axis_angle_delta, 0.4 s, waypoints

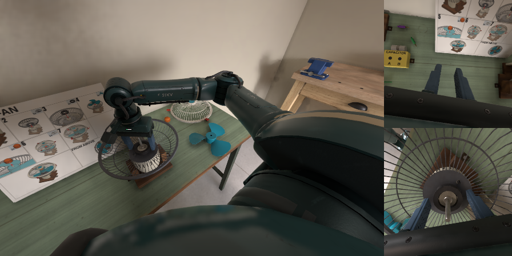R 439 -96 137, 1 -1 -100, 66 75 0, 71. L 484 296 267, 54 -8 -84, -14 -99 0, 27. Base. Head -38 43. Camera 94 -51 506, 57 -45 -69, -62 -78 0

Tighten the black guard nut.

right position: 0.1 -0.1 -0.4; rotation: -0.02 -0.02 -1.00 0.6; gripper: 6.2
left position: 0.0 0.0 0.0
base: 0.0 0.0 0.0
head: 0.2 -0.1
